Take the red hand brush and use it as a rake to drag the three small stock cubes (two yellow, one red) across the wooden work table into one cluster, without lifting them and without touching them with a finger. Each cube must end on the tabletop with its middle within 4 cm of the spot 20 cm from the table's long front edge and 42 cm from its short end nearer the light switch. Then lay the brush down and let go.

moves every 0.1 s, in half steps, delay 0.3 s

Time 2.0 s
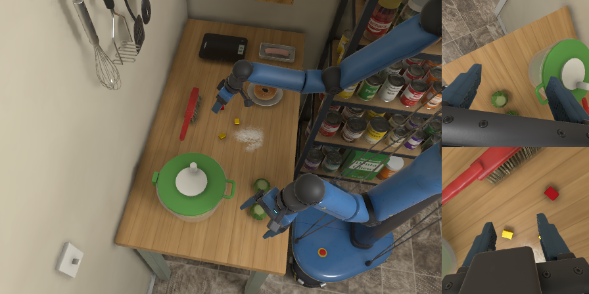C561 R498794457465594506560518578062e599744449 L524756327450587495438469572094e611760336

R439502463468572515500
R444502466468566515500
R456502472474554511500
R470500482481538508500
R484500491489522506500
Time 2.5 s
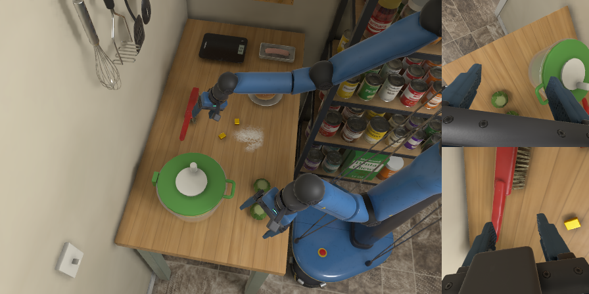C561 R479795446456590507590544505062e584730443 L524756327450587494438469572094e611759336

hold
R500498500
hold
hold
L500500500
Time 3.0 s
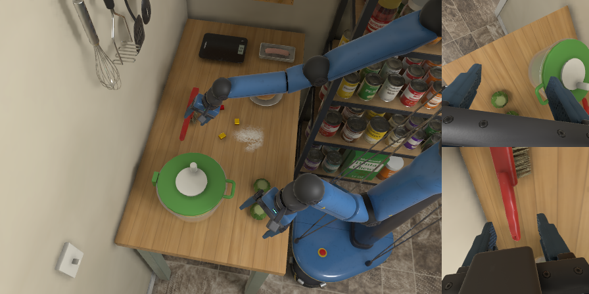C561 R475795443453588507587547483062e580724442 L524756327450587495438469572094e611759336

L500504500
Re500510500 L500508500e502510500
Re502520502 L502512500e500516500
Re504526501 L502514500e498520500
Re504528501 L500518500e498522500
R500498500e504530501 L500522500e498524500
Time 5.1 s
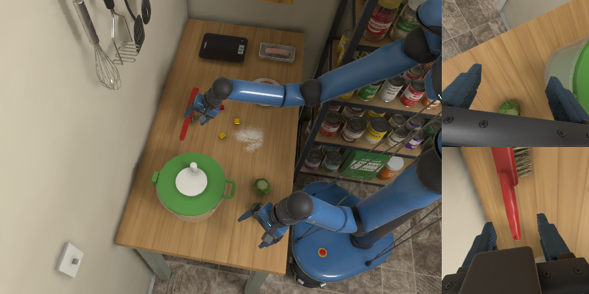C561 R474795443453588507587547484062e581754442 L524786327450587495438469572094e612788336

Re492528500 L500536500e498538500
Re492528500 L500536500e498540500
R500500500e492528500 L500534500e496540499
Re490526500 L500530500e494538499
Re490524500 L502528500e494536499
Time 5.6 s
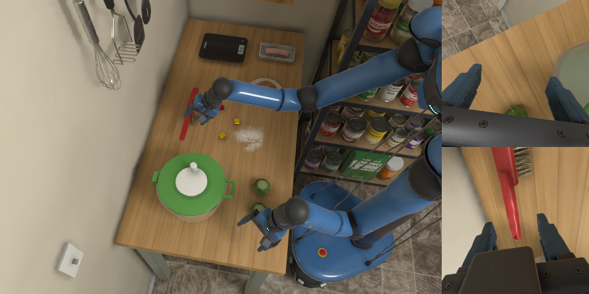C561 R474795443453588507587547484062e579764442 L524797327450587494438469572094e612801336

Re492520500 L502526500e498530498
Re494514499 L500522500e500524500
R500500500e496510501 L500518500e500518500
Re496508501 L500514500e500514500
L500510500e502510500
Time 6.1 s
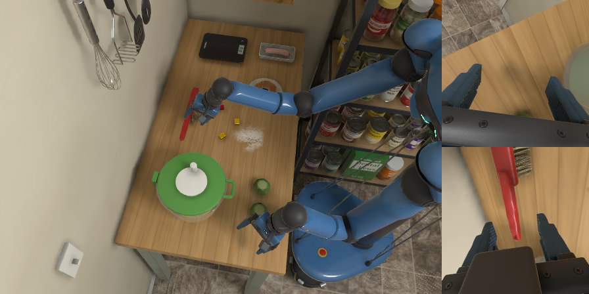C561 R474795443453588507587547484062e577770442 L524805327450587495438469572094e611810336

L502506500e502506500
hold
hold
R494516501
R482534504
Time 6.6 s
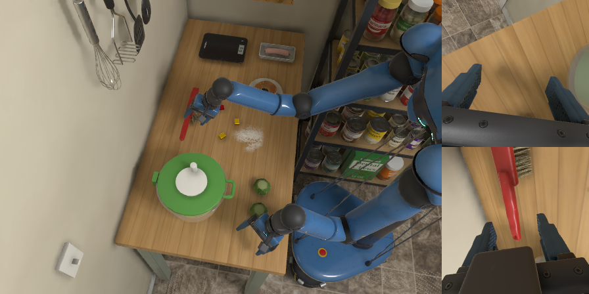C561 R474795443453588507587547484062e576772442 L524808327450587494438469572094e611812336

R471556506
R462570506
R464568505
R469558506500500500500
R478542504
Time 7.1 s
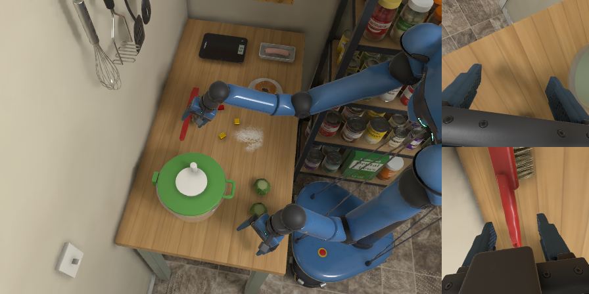C561 R471802444453588507587547484062e575770442 L524808327450587494438469572094e611812336

R486528501
R492514502
L500500500
R500500500
R500500500500500500497
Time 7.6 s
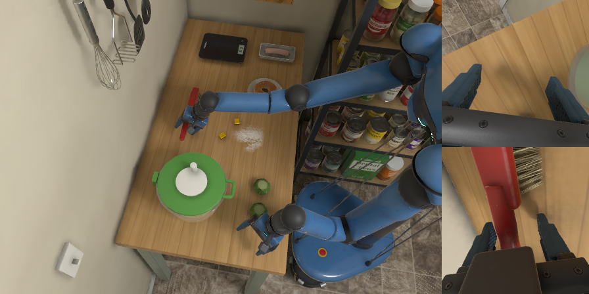C561 R463817445454588507587547484062e570759443 L524808327450587494438469572094e611812336

hold
hold
R502500500500500500497
hold
R500500500500500500497
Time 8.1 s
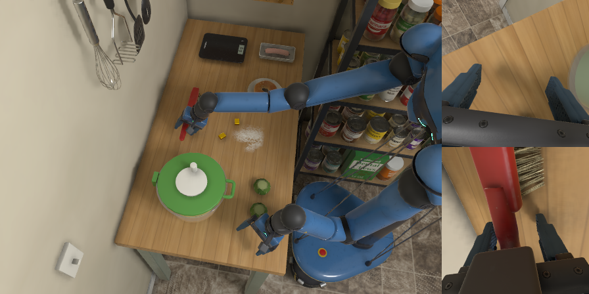C561 R463817445454588507587547484059e570759443 L524808327450587494438469572094e611812336

hold
R500498500500500500497
hold
R502500500500500500497
hold
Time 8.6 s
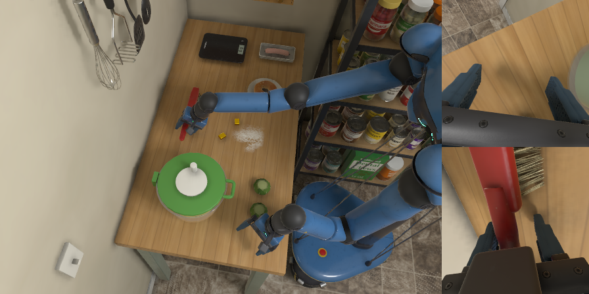C561 R463817445454588507587547484050e570759443 L524808327450587494438469572094e611812336

R500500500500500500497
hold
R500498500500500500497
hold
R502500500500500500497
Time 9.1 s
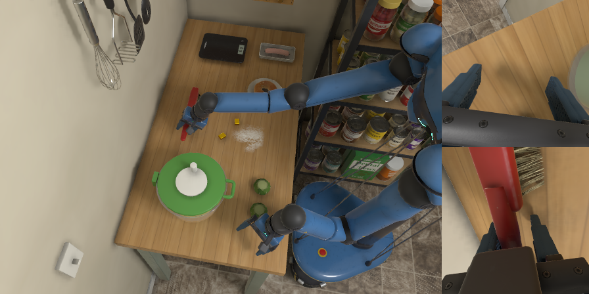C561 R463817445454588507587547484044e570759443 L524808327450587494438469572094e611812336

hold
R500500500500500500497
hold
R500498500500500500497
hold
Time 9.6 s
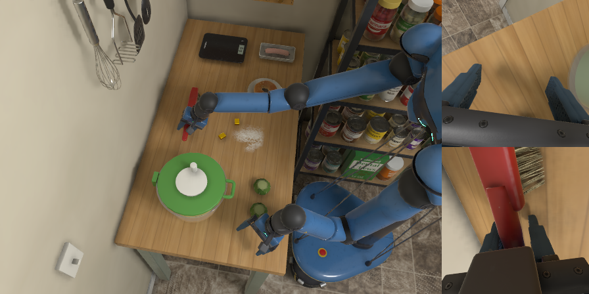C561 R463817445454588507587547484035e570759443 L524808327450587495438469572094e611812336

hold
hold
hold
hold
hold
hold
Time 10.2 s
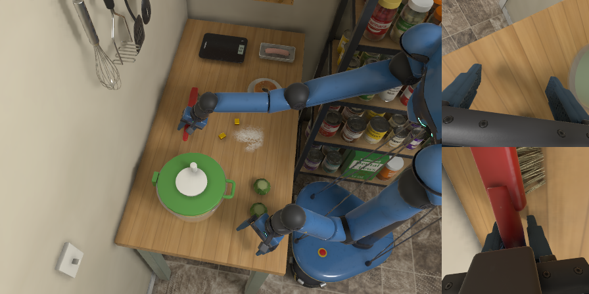C561 R463817445454588507587547484034e570759443 L524808327450587494438469572094e611812336

hold
R508496500504498497500
R517496503509496492500
R527498505518494486500
R537498509527490480497
R543498510532486477500
R545496511534486479500
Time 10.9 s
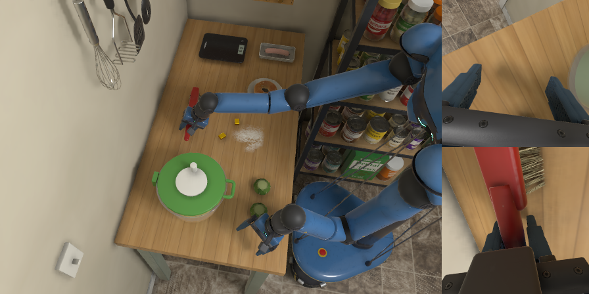C561 R465817446457590511589544488033e570760442 L524808327450587494438469572094e611812336

R543496510535486483497
R537496509532486485500
R526498507522488489497
R515500505515494493500
R509498502509498496500
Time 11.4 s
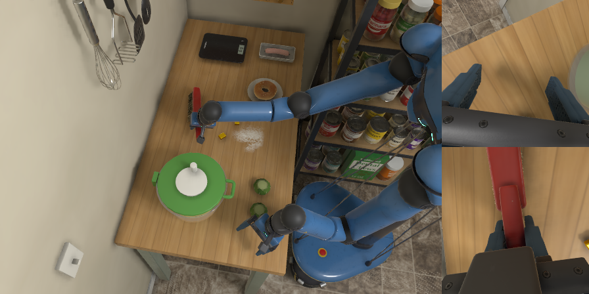C561 R476816448471590534596527511028e572764437 L524808327450587495438469572094e611812336

hold
hold
R500500500500500500490
R500500500500500500490
R500500500500500500490
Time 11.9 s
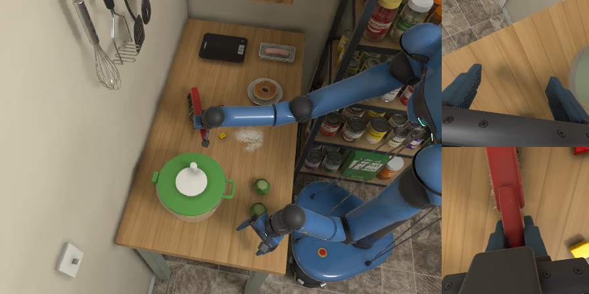C561 R479816449474587541596521518026e574767435 L524808327450587494438469572094e611812336

hold
hold
R502498500
R505486503500496500500
R511472506502492498500
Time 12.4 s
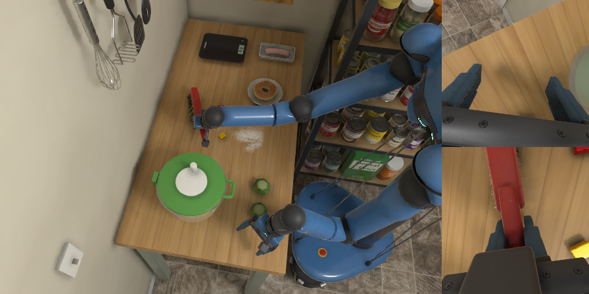C561 R479816449473587541596521518026e574767435 L524808327450587495438469572094e611812336

R528462515503480495500
R546462523503468493500
R560474535505458493500
R568486543506450491500
R570496551506448491500
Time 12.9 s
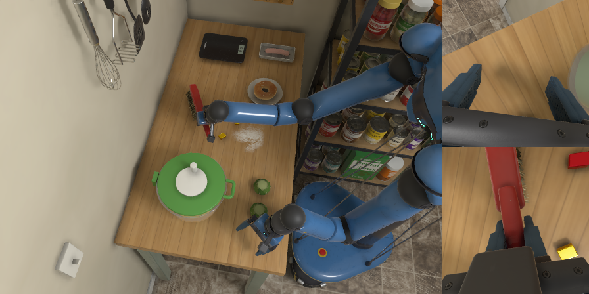C561 R485810452470588537593518532026e580777438 L524808327450587495438469572094e611812336

R568498555508446490500
R565500558509446492500
R561500559509446492500
R556500564511446494500
R552500565511448496500
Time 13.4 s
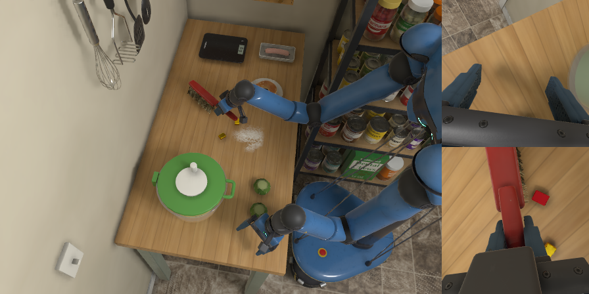C561 R502808464462589525570509571026e593792446 L524808327450587495438469572094e611812336

R545500562511452496500
R540500557510454498500
R527500543508466500500
R516500529506478501500
R509498514504488499500
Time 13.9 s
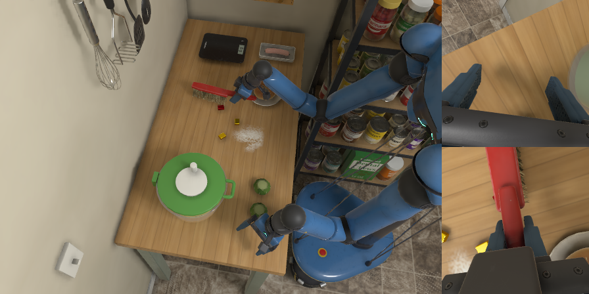C561 R516809481458590512526499596026e605800456 L524808327450587495438469572094e611812336

R503496505502498502500
R500496500
hold
R500498500
R500510500500496502500
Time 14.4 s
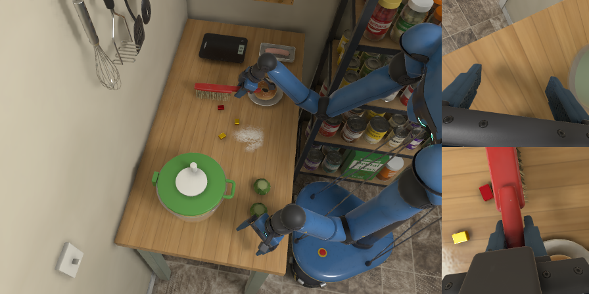C561 R519809486457590509512495599026e608801460 L524808327450587494438469572094e611812336

R500524498500492502500
R499528486502488502500
R498524468504482501500
R500514449504476501500
R501502434503472504500
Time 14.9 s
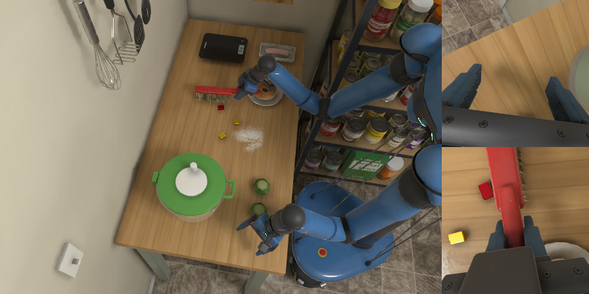C561 R519813486456589508508495600026e609802460 L524808327450587494438469572094e611812336

R508498427503470504500
R511496422504466501500
R517498421504466501500
R521498422503466504500
R525498423503466504500
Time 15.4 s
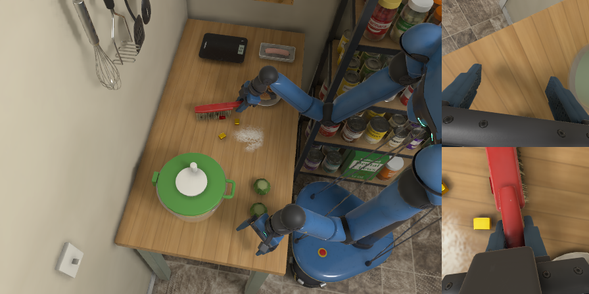C561 R520815467455589499478490597026e613805454 L524808327450587494438469572094e611812336

R530498427503466504500
R537496429503466504500
R541498430502466502500
R540498437502470502500
R538498445501474504500
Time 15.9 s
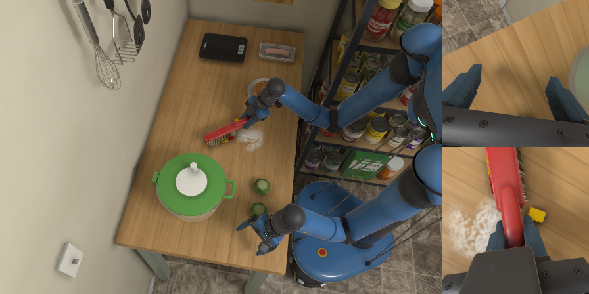C561 R528815446455588487448486585026e620808448 L524808327450587494438469572094e611812336

R531498461501478504500
R521496475500486502500
R505490497498494500500
R489480517
R486468540498512500500
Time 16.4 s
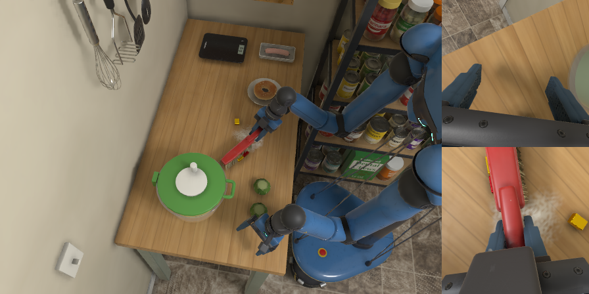C561 R536815434458588480431483571026e625810445 L524808327450587495438469572094e611812336

R492460561498526498500
R494470583496540499500
R492488602494550499500
R487500607493552497500
R484502601494550499500
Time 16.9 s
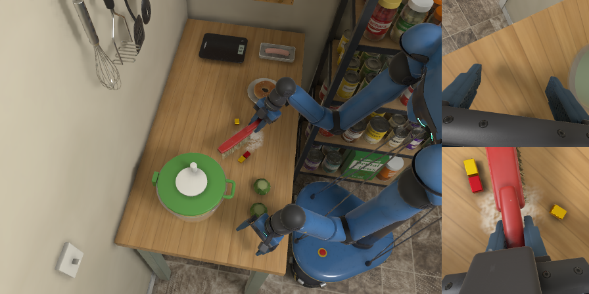C561 R534808444456588483440485579026e621809447 L524808327450587495438469572094e611812336

R485500577496540501500
R488500549498528500500
R493498526500514500500
hold
hold
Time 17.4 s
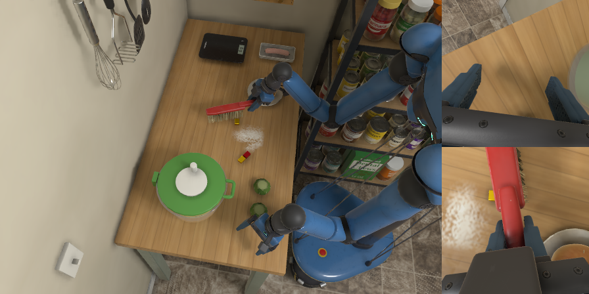C561 R530809470455589500481491598026e617807454 L524808327450587494438469572094e611812336

hold
R502516498498502502500
R502532491
R505532474498502502500
R508522458498502500500
R510510441496500501500
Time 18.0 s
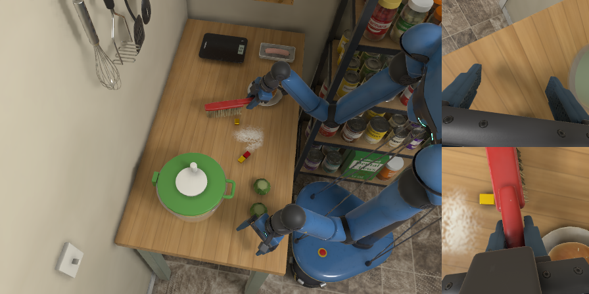C561 R530810471455589501483491598026e618807454 L524808327450587494438469572094e611812336

R512502428496500501500
R514498420494500501500
R513498416494500501500
R513498414494500501500
R515498413494500499500
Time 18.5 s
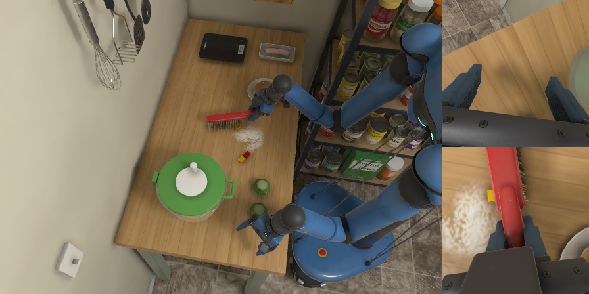C561 R532816458455589499485493599026e623810449 L524808327450587494438469572094e611812336

R514498420494500499500
R510498429494500501500
R508498447
R505498466
R501494496
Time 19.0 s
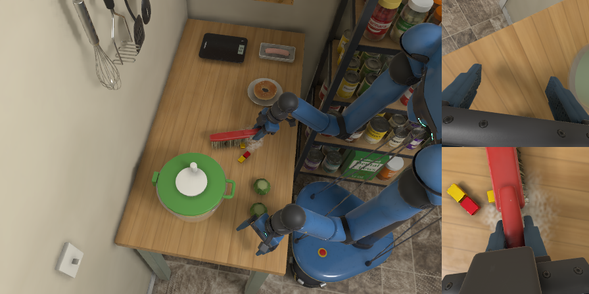C561 R536816435456590495486498599026e626811443 L524808327450587494438469572094e611812336

R494488520498498500500
R475486538498490500500
R456486546498482502500
R440488545500476502500
R431488541500472502500
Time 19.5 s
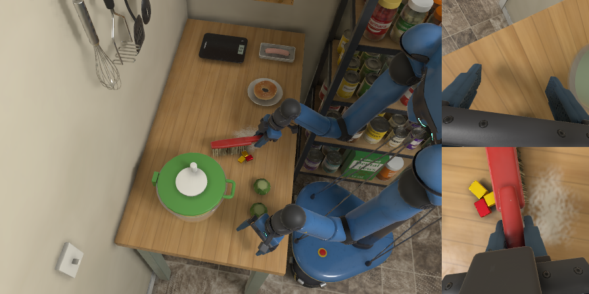C561 R536815429456589493485500599026e626810441 L524808327450587495438469572094e611812336

R432488536501472504500
R439490531501474504500
R456492523500482502500
R472494514500488502500
R487496507
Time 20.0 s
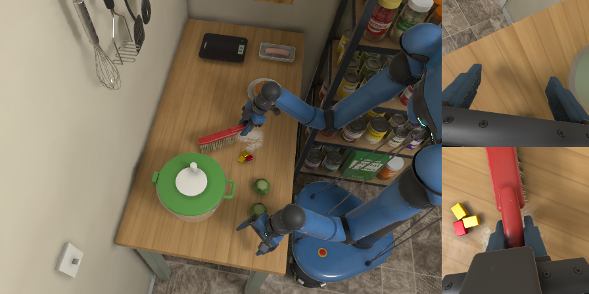C561 R520812440459589483462500592026e611804447 L524808327450587494438469572094e611812336

R496496501
hold
hold
R502510500
R502522500
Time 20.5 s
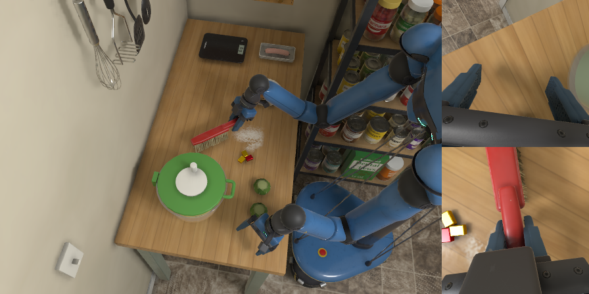C561 R513811444461589479452500588026e604800450 L524808327450587494438469572094e611812336

R500522500498500500500
R500516500500500500536
R500508500500500500500
hold
hold
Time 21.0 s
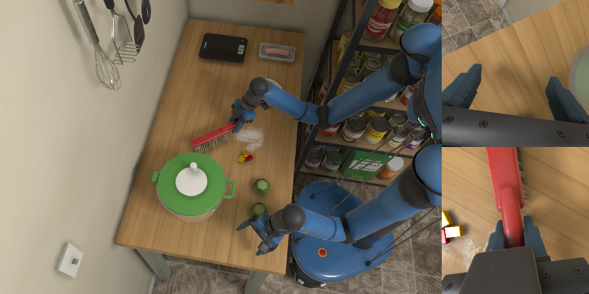C561 R513815444461590479453500588026e606801450 L524808327450587494438469572094e611812336

hold
hold
hold
hold
R507484503500500502500
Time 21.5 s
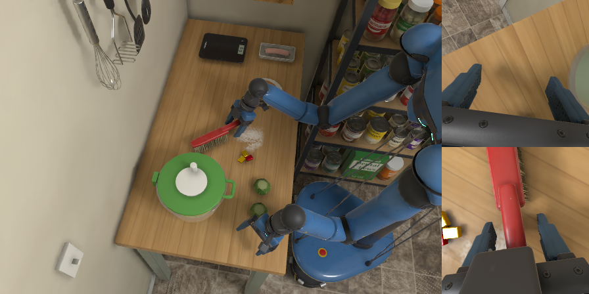C561 R513816444461590479453500588062e606801449 L524808327450587494438469572094e611812336

R514466507501500504500
R523446514499500506500
R530430518500502508500
R530420518500502512500
R530422516501502514500
R523440514500500510500
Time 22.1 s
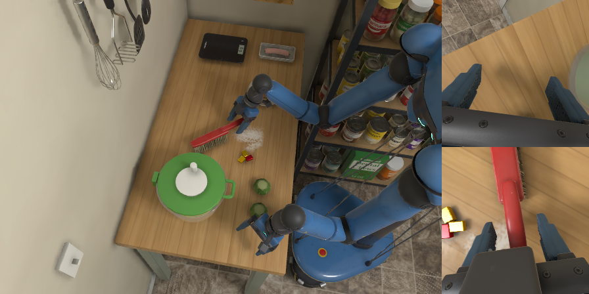C561 R516809446458588479453499588062e607802450 L524808327450587495438469572094e611812336

R514462509499500506500
R507480505
hold
hold
hold
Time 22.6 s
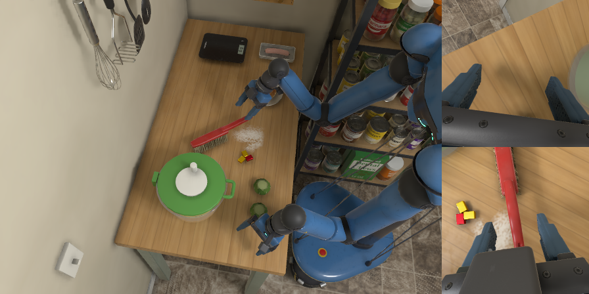C561 R523792450449584480454494589062e607801453 L524808327450587495438469572094e611812336

hold
hold
hold
hold
hold
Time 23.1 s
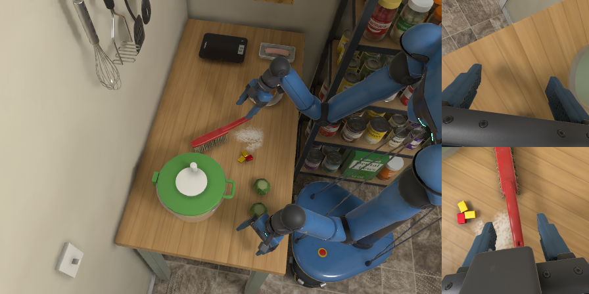C561 R523791450449583480454494589062e606801453 L524808327450587495438469572094e611812336

hold
hold
hold
hold
hold
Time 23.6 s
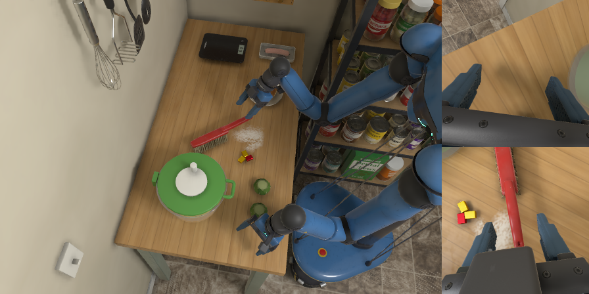C561 R523791450449583479454494589062e606801453 L524808327450587494438469572094e611812336

done
